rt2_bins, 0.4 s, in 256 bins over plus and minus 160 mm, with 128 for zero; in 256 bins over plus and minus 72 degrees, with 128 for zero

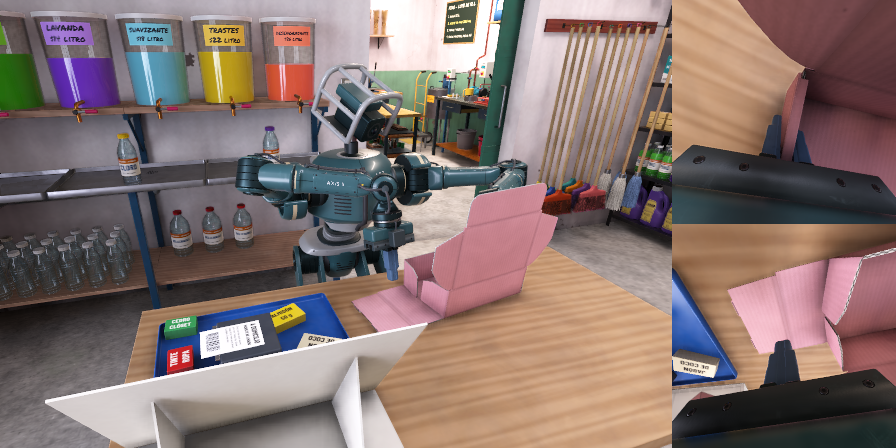R 484 -57 948, 25 5 -97, -16 99 1, 0. L 476 287 878, 44 6 -89, 15 -99 1, 9. Base. Camera 1210 -424 1429, -87 27 -40, 30 95 0

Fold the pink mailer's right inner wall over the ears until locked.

0 140 68 89 125 147 128 249 128 128 128 128 128 127 242 128 128 128
